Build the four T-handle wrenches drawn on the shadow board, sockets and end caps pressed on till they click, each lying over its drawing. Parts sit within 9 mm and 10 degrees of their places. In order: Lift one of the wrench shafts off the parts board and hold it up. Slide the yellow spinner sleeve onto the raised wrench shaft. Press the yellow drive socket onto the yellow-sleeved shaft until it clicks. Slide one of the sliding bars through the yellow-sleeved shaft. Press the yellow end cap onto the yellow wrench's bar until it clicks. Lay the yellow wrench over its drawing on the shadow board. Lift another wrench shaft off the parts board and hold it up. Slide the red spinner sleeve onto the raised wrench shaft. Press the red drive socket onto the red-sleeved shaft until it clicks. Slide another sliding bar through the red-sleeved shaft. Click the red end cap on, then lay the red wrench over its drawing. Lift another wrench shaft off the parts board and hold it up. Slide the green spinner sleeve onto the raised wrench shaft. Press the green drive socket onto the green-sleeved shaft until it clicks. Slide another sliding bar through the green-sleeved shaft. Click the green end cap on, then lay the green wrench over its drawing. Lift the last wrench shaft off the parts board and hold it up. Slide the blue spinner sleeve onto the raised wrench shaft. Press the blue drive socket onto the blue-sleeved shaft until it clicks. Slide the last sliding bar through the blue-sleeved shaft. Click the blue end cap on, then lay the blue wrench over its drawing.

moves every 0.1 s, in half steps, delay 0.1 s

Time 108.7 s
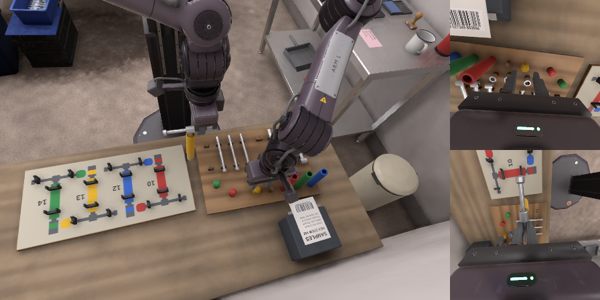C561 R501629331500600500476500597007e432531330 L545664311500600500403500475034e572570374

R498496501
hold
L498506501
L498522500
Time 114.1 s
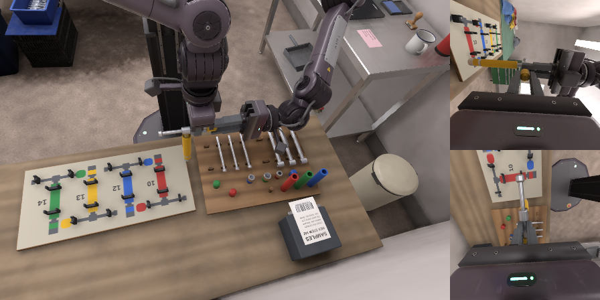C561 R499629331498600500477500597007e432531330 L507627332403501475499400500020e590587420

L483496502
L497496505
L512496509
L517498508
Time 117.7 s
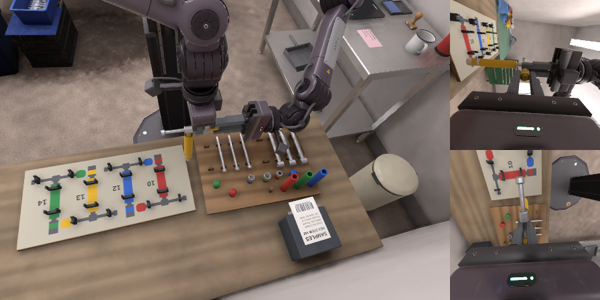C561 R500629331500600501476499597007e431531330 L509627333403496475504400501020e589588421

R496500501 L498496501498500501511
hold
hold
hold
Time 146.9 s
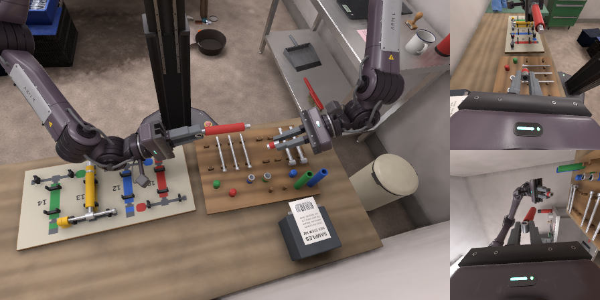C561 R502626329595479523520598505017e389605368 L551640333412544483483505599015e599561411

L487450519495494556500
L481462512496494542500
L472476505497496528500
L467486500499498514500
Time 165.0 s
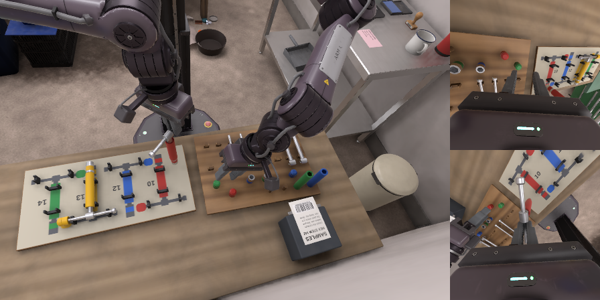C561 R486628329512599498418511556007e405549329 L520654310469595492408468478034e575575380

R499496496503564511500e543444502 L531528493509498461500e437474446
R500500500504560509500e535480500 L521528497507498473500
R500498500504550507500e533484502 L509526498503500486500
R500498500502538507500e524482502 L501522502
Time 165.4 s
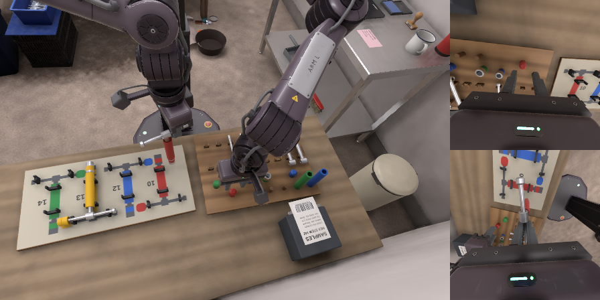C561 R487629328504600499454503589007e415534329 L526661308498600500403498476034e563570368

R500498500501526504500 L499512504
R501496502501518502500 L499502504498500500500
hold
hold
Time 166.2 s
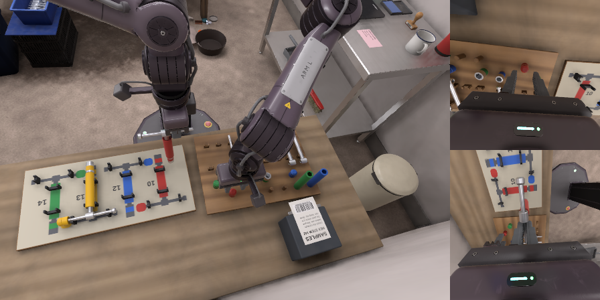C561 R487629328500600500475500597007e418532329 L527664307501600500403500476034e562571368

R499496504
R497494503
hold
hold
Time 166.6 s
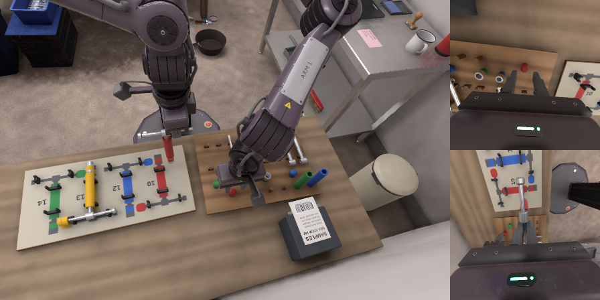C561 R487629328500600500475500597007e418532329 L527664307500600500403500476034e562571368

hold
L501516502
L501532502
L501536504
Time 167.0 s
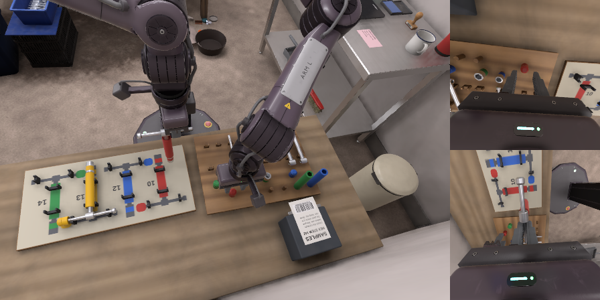C561 R487629328500600500475500597007e418532329 L527664307500600500403500476034e561572368

L500532502500500500500
L499524504
L499516504500500500466
L500508502
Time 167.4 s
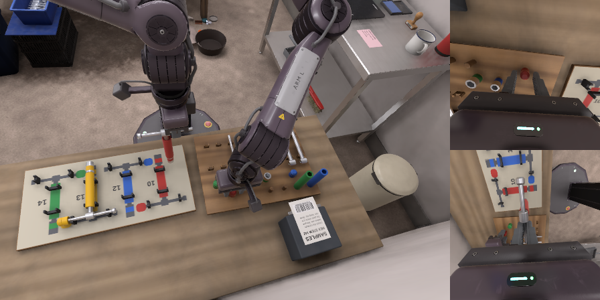C561 R487629328500600500475500597007e418532329 L527673307500600500403500476034e559575368

L500504502
hold
hold
hold
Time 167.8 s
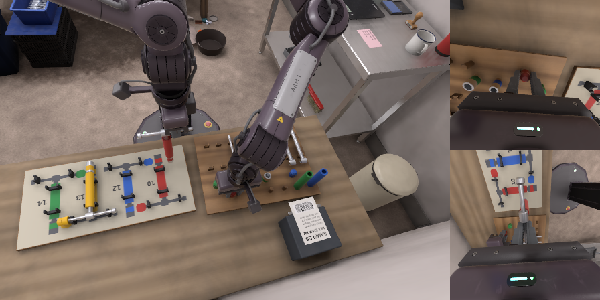C561 R487629328500600500475500597007e418532329 L527675307500600500403501476023e558576368

hold
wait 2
L499476504500500502500
L496454507499500506500
L488450514495500519500
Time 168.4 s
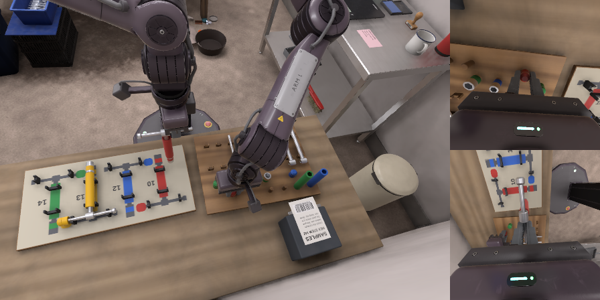C561 R487629328500600500475500597007e418532329 L527673307500600500403500476020e559575368

L480452522491500535500
L476452531489500547500
L471450534486500556500e579508575
L469448536487500561500
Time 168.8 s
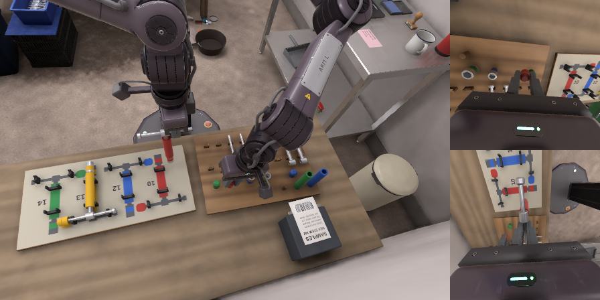C561 R487629328501600500475500597007e418532329 L523662311477597494406476476020e574575378

L469446536485500562500
R498498501 L469444536485500560500
L469442536485500560500
L471442536485500560500
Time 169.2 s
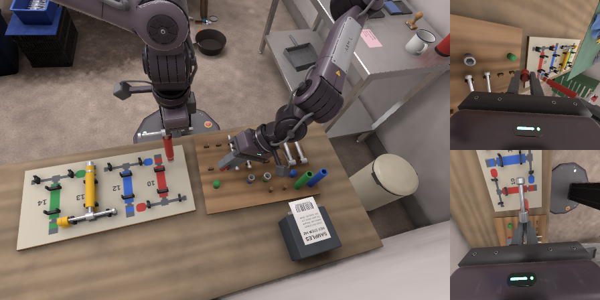C561 R487629328500600500475500597007e418532329 L517650319437576484426435481020e587577397

L473442537485500560500
L475440537485500562500
L477440536485500560500
L480446532487500552500
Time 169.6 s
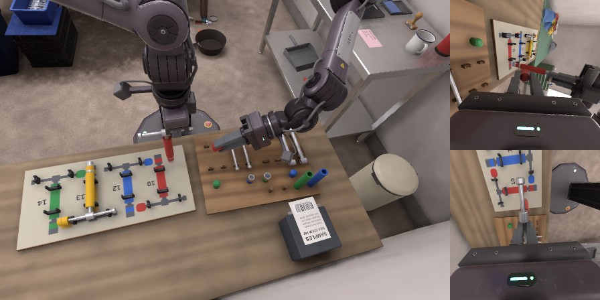C561 R487629328500600500475500597007e418532329 L511637326410538478463408490020e591582412

L481456528489500545500e492520523
L473470516492500533500
L466482506495500519500
L465490500498500510500
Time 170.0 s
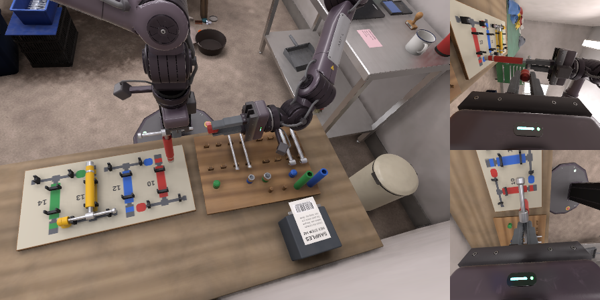C561 R487629328500600500475500597007e418532329 L508628332403507476493400498020e590586419

L472496497
L484498500
hold
hold
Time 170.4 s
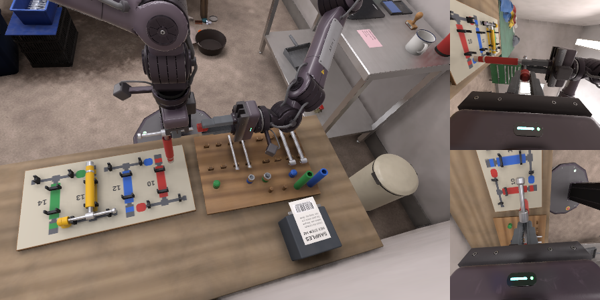C561 R487629328500600500475500597007e418532329 L502626331403500476500400500020e588589418

hold
hold
L490498500500498500500
L482498498
L478498497
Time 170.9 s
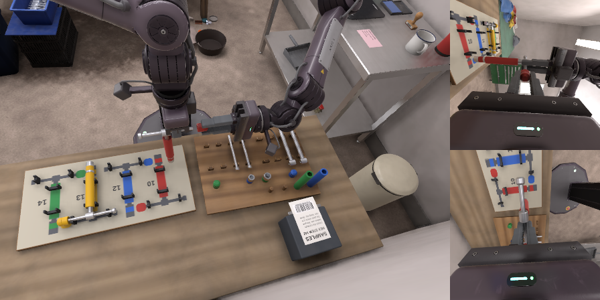C561 R487629328500600500475500597007e418532329 L501626331403500476500400500020e588589418

L478498497
L478500497
L474500496
L474498496
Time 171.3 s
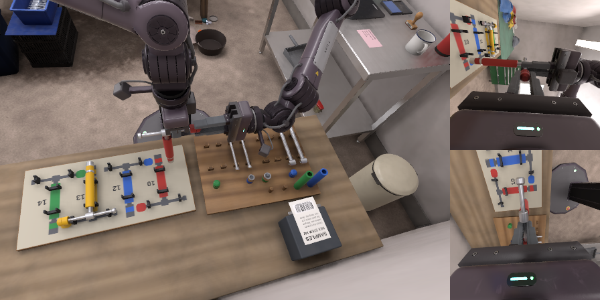C561 R487629328500600500475500597007e418532329 L497626330403500475500400500020e586591417

L476498496
L474496498
L476496498
L480496499
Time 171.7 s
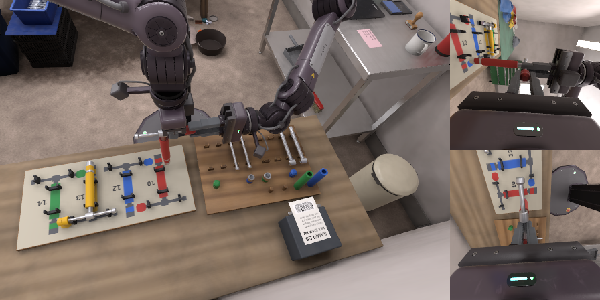C561 R485629327499600500476500597007e418532329 L494627329403500475500400499020e585592415

L484496500
L497496503
L509496506
L513498507
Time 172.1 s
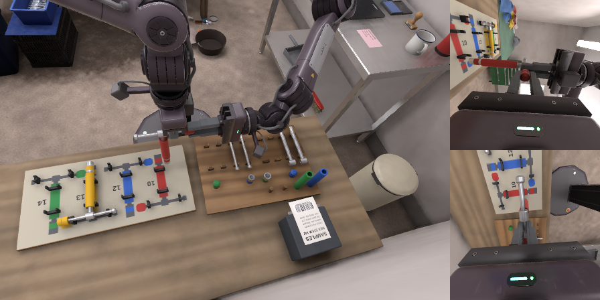C561 R485629327498600500476500597007e418532329 L494627329403501475500400499020e585592416

R501496504500500498500 L513498507
L509498506
hold
L505500503
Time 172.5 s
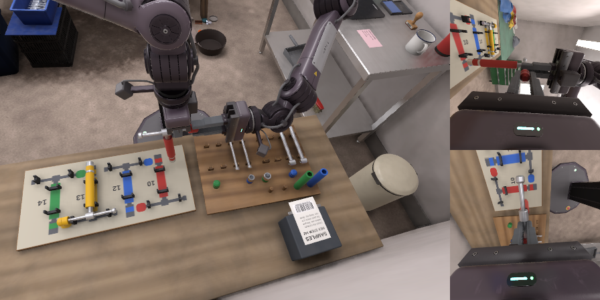C561 R488629328500600500475500597007e418532329 L496626330403500475500400500020e586591417

hold
hold
hold
hold
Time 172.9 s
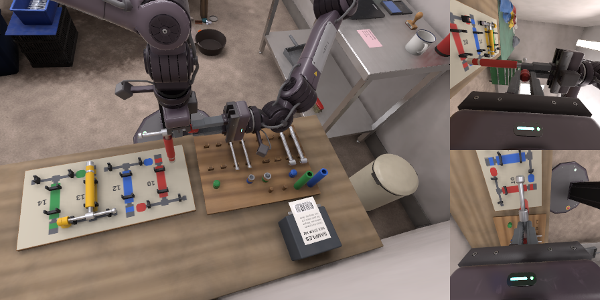C561 R488629328501600500475500597007e418532329 L496626330403500475500400499020e586591417

hold
hold
hold
hold
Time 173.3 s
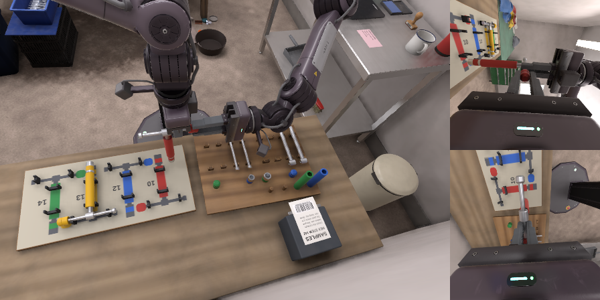C561 R488629328501600500475500597007e418532329 L496626330403500475500400499020e586591417

hold
hold
hold
hold
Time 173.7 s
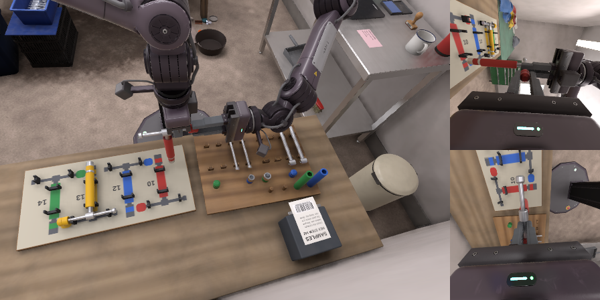C561 R488629328501600500475500597007e418532329 L496626330403500475500400499020e586591417

hold
hold
L498498501
hold
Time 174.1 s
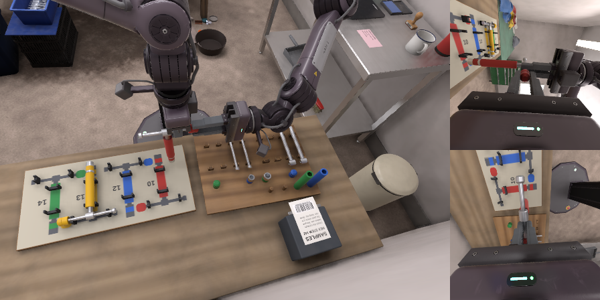C561 R488629328501600500475500597007e418532329 L496626330403500475500400499020e586591417

hold
hold
R496498501 L498498501
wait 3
L499498504500500500511
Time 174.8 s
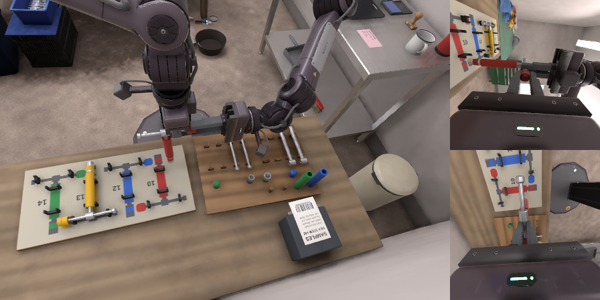C561 R487629328500600500476500597007e418532329 L495626330403500475500400499020e586592416

hold
hold
hold
hold
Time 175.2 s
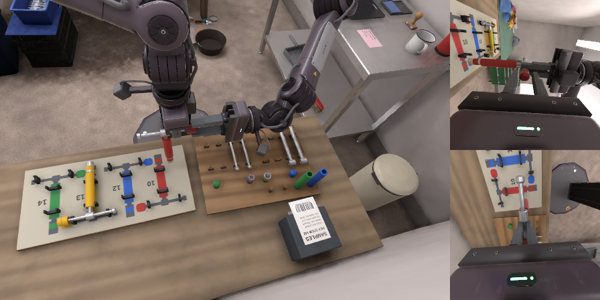C561 R487629328500600500476500597007e418532329 L495626330403500475500400499031e586592417

L517500506
L546500513500500498500
L567508520501500488500
L579522523504500474495
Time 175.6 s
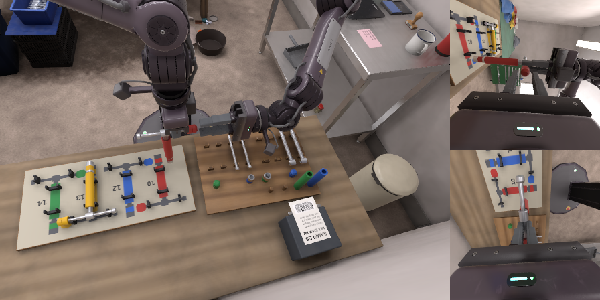C561 R487629328500600500476500597007e418532329 L500626331403501475499400499031e588590418

R495496503500492500500 L581534522510500459500
R491498502500478500500 L577542521512502449500
R485498503500460500500 L575544522513502446500
R481498504498442500500 L575546522514502442500
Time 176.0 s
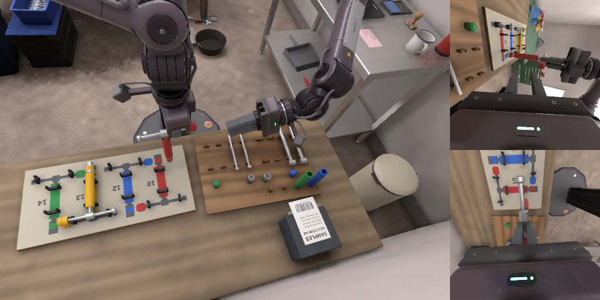C561 R487629328500600500468500595007e417532329 L518634336407529476471404493026e595578422

R478500505498432500500 L577546523514502442500
R478500505500428500500e495480505 L581544524512500443500
R478498505500426500500e499478506 L583544524512502443500
R478498505498426500500e497482505 L583542524514502442500
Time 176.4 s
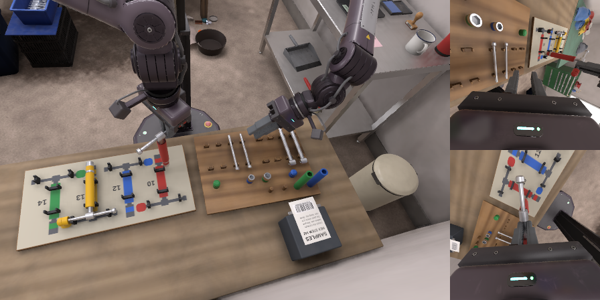C561 R482629329500600500422500563007e415528330 L539645341433572483430430483026e599569423

R478500505498426500500e492480506 L583542522514500442500
R476500505500428500500 L583540522514500444500
R476498505500428500500 L579536521513502446500
R479498503498426500500 L575534522513502448500
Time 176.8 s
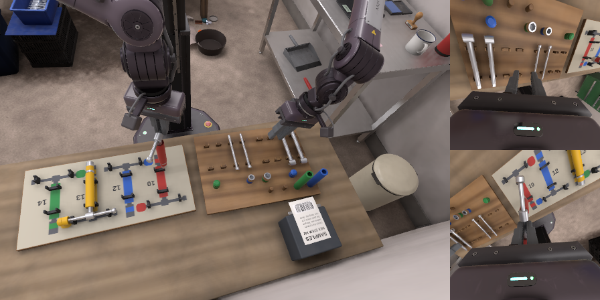C561 R478630329500600500401500511007e413524331 L558655346469595492408468479026e599567420

R480500505498426500500 L563530520511500455500e492504467
R478498505500426500500 L546526513508500467500
R478498505500426500500 L527526509505500481500
R478500505498426500500e498480508 L507528504502500492500
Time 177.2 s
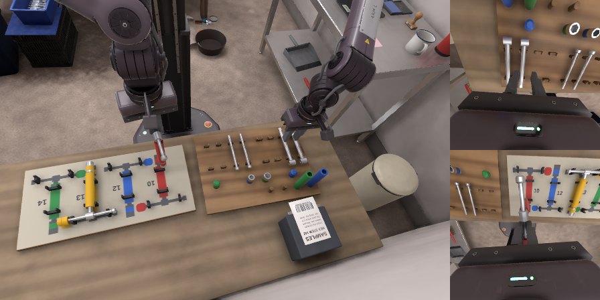C561 R473630330500600500410500456007e410520332 L571661349498600500402498478026e598567415

R481500504498426500500e500478508 L500520502
R480498505500426500500e494486507
R478498505500426500500e483504502
R479500503498426500500e480510499 L496498501
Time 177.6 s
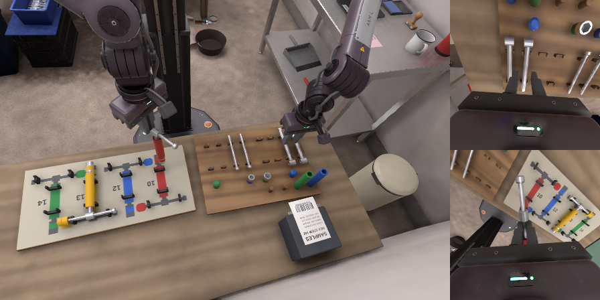C561 R469631331500600500449500414007e409516334 L572665350500600500402500478026e597569414

R478500505500428500500e476512498 L496498501
R478500505500432500500e479504501
R483500504500438500500e484506500
R486498505500448500500e482516498
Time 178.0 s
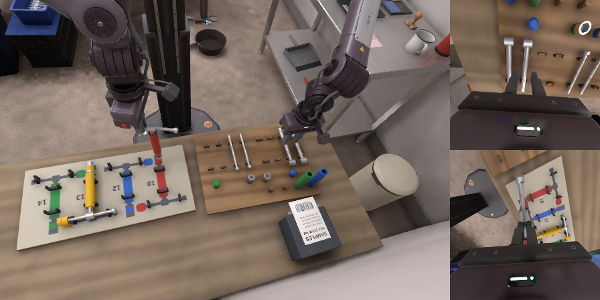C561 R465631331500600500500500400007e404518334 L572665349500600500402500478026e597569414

R488498505500462498500e485510501
R491498502500476498500
R496498501500488500500
R498498501500496500500
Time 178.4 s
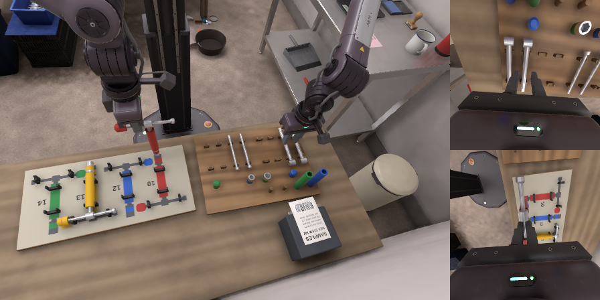C561 R463631332500600500525500403007e401520334 L572665350500600500402500478026e597569414

hold
hold
hold
hold
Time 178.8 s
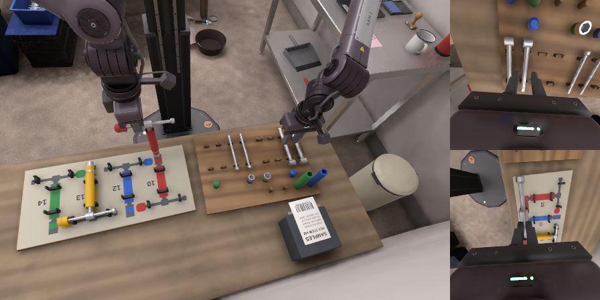C561 R463632331500600500526500404007e402519334 L572665350500600500402500478026e597569414

hold
R496496501
hold
hold
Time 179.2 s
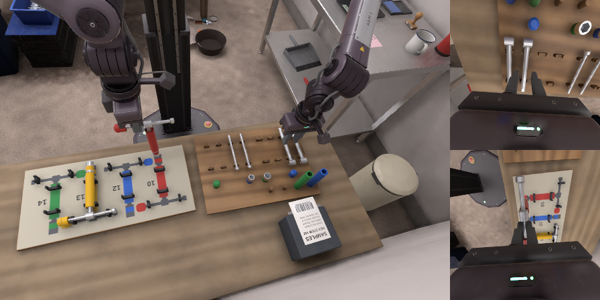C561 R463631331500600500526500403007e401519335 L572665350500600500402500478026e597569414

hold
R500514500 L498516501500502498500
R503530495 L498532501
R503532486e507534487 L500536502
R505528479e499540487 L500532502
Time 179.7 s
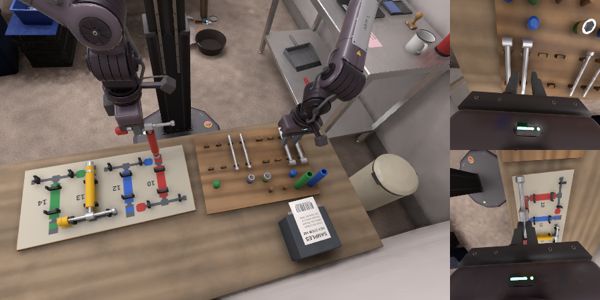C561 R463634331500600500526500403007e403522333 L572668349501600500402501479026e596571413

R505518472 L498524501
R506506466 L498516501498500500474
R509500465 L497508503
R509498463 L500504502
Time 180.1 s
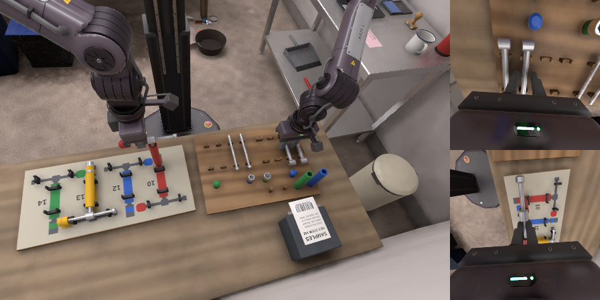C561 R465640325500600500526500403007e404527331 L572674349501600500402501479026e595573412

R509500463
R509504463 L498500501
R507508463
R509512465
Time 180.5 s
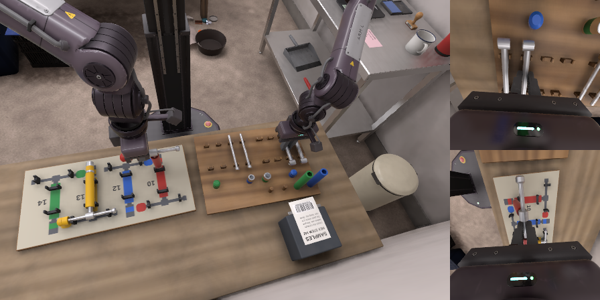C561 R468641316500600500526500403007e407528331 L572675349501600500402501479011e595573412

R508514467
R508516467
R507520471
R504526474e516532494
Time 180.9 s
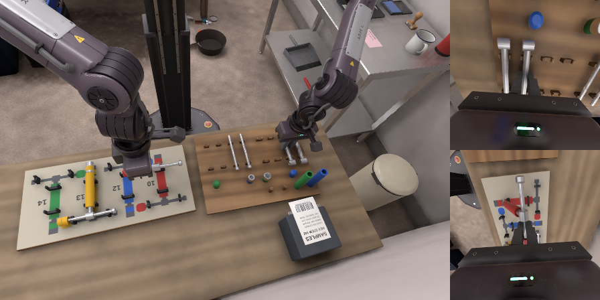C561 R470644308500600500526500403007e412532329 L572675349501600500402501479011e595573412

R502532482e508540494
R501536488
R499538494
R499538498
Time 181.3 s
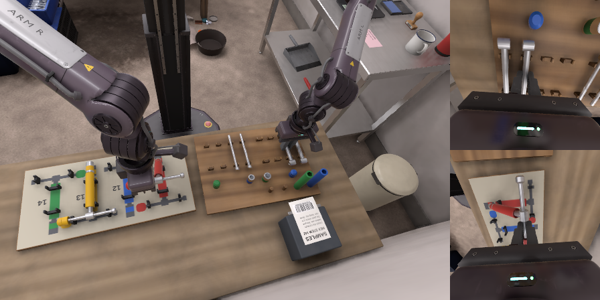C561 R471651303500600500526500403007e415539328 L572675349501600500402501479011e595573412

R499538498
R499536496
R501536494e515538499
R502534492e510540502
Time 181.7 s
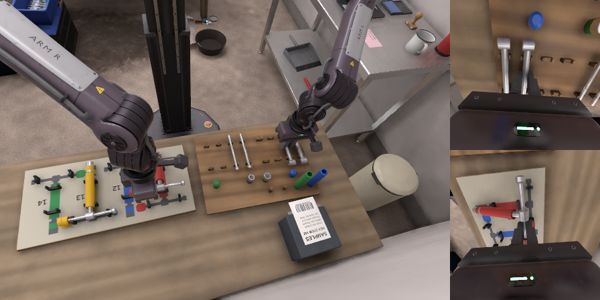C561 R471660302500600500526500403007e418544328 L572675349501600500402501479011e595573412

R500530490e512534503
R501526488
R500522490
R500520492
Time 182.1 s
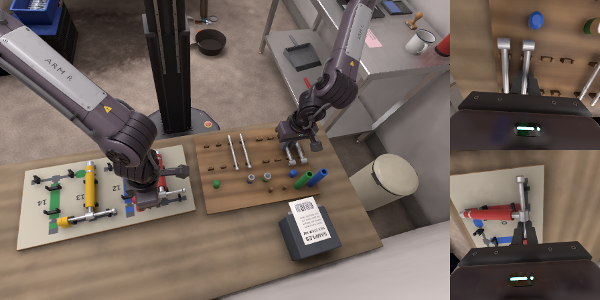C561 R472668299500600500526500403007e420552328 L572675349501600500402501479011e595573412

R499518494
R500514498
R498510501
R498508501498500500512
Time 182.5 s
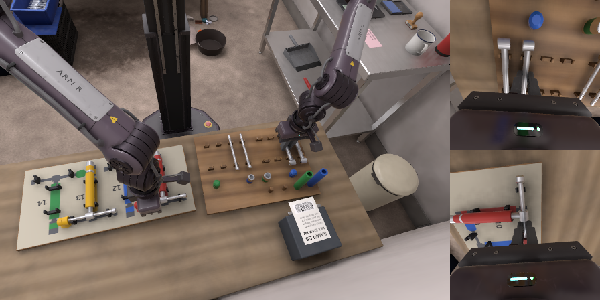C561 R473672298500600500526500403007e423555329 L572675349501600500402501479011e595573412

R498504501
hold
hold
hold
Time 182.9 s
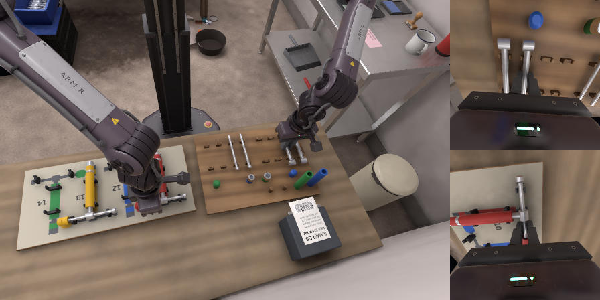C561 R473674298500600500526499403018e423556329 L572675349501600500402501479011e595573412

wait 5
R498500501
hold
R498500501
hold
hold
R498474501 L496478501500502500500
R498446501502500499500 L490454500500506500500
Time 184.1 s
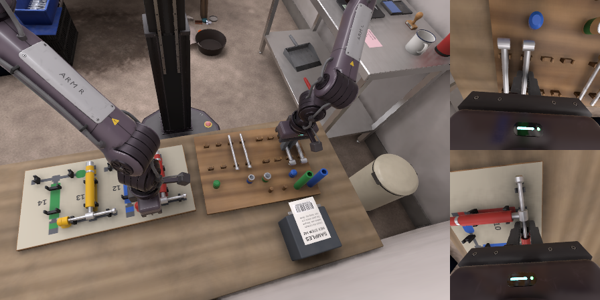C561 R473673298500600500526500403019e423556329 L572675350501600500402501479011e595573412

R498430508507504496500 L475444494500520500500
R500430516517510490500 L457448490500536500500
R504444526531520481500 L442450484500548498500e493492463
R508460535545530474515 L434450482500554498500e490480448
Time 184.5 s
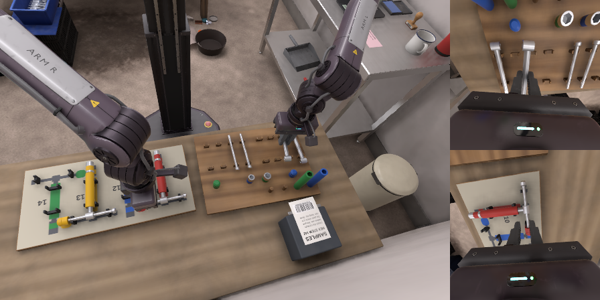C561 R473660299504600506523505403019e417548328 L567665348500600500400500494011e596571411

R509468539553534470500 L431450479500556500500e489466442
R511464540553536468500 L433450480500556500500e487458437
R511462540553536468500 L434452484502556500500e483454436
R511460540553536468500 L434452484502556500500e477444433
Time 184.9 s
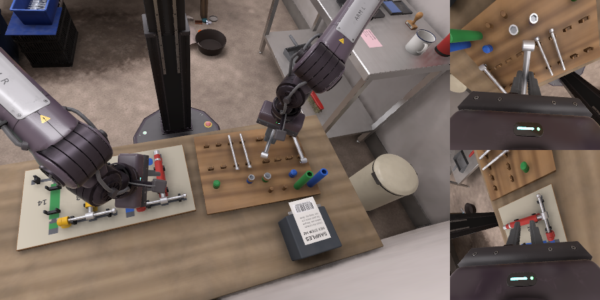C561 R476652306531588537503538408020e407552329 L552655343501600499407501536011e594564400

R511458538555536468500 L434450484500556500500e471440433
R510458535555534468500 L434450484500558500500e466436436
R510458533553534468500 L432452481500556500500
R511458531553536468500 L434452482500556500500
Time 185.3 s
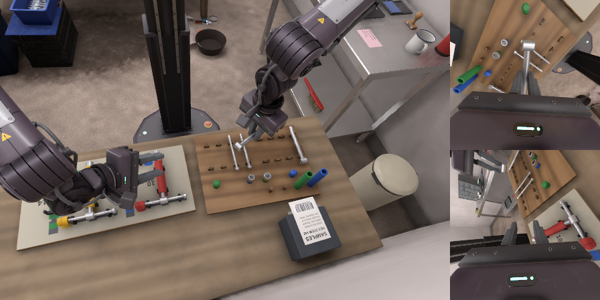C561 R478643314561557555494573432034e397562333 L538644339501600500431501573011e589551386

R511456530554536466500 L436452484500554500500
R509454529554536466500 L440456485500550500500e444408449
R508456527553536470500 L442462484500536500500e442408453
R507458522550534471500 L448468485500520500500e451460465
